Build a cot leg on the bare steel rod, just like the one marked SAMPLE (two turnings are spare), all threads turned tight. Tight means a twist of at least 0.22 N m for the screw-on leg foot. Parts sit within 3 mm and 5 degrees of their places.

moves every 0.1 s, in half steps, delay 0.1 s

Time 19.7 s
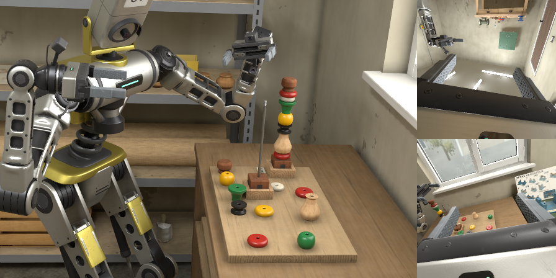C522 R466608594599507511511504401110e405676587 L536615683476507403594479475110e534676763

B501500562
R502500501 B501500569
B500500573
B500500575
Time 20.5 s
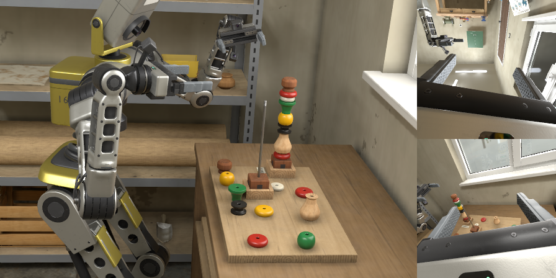C522 R507608616587507548548504412110e452676585 L537615725515507401597479513110e503676797

B500500541
B500500527
R499500497 B500500513
R497500497 L501500496
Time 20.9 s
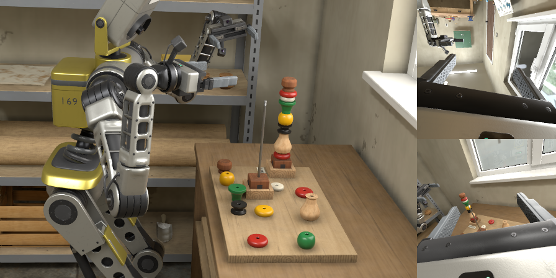C522 R518608626580507559559504419110e467676589 L533615738528507404594479526110e491676806

hold
hold
hold
L503502497503496505460
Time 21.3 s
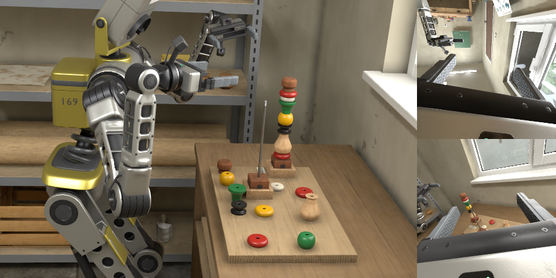C522 R518608626580507559559504420110e468676589 L533615738528507404594479526110e490676806

L507504492507494511460
L511506487513490517460
L516508484518486523477
L518512485519482525500
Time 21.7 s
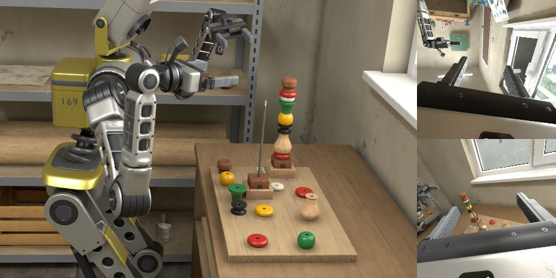C522 R518608626580507559559504420110e468676589 L534616737532514406594484529070e491673808

L518514483521482526500
L519516481520482528500
L521516481522482528500
L520518483522482528500
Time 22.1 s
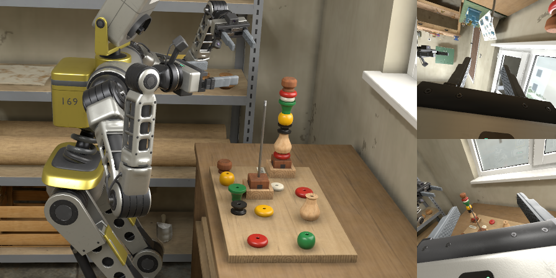C522 R518608626580507559559504420110e468676589 L538619733538535414592497540058e496661810

L518520483520482528500
L519522481521482526500
L521524480521482526500
L523526482520482528500
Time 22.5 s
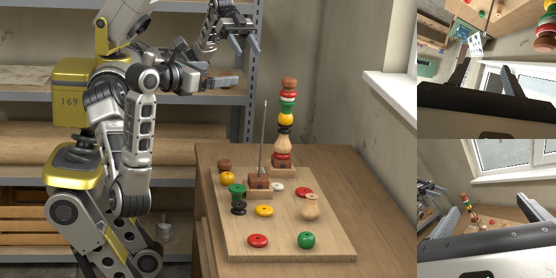C522 R518608626580507559559504420110e468676589 L543623729540556427585508552058e502651807

L523528482520482528500
L523528482521482526500
L523530480521480526500
L525532481517476525500e520464471
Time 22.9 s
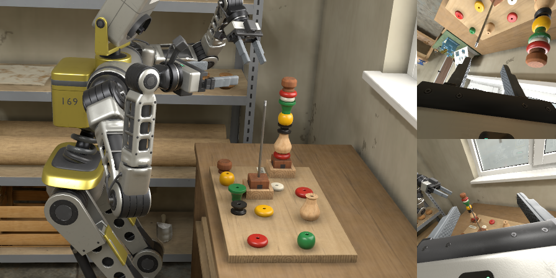C522 R518608626580507559559504420110e468676589 L547629725535574442575515565058e509643800

L525532481514472521500e517470474
Re500498500 L527534481512470521500e515472473
L528538480514470521500e514466471
L530540480515470519500e516474465
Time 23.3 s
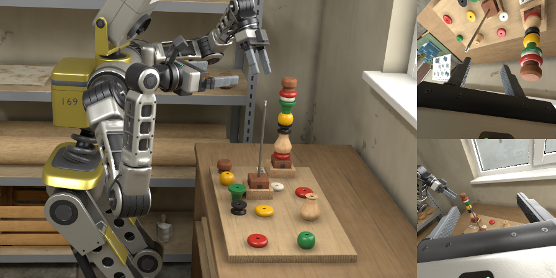C522 R518608626580507559559504420110e468676589 L553636721531585458557518580058e513636793

L530540480513470519500e518482457
L532546479512470521500e513476460
L532548479514470521500e512476458
L534550479515470519500
